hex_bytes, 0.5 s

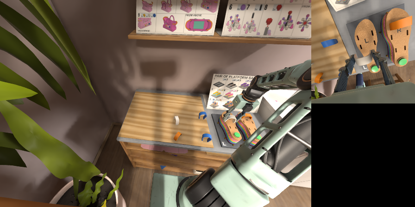R 502 575 422, -1 100 0, 99 1 -15, 60. Base. Camera 715, 0 72 70, 100 0 0

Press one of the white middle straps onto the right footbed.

931DB08277FC7FD7A7A07800800800
